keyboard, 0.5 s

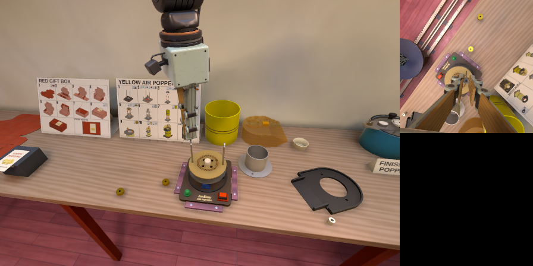R -42 327 428, 0 100 0, -37 1 93, 14. Base. Camera 545, -2 62 78, 100 3 0

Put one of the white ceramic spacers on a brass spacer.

> f11 x14
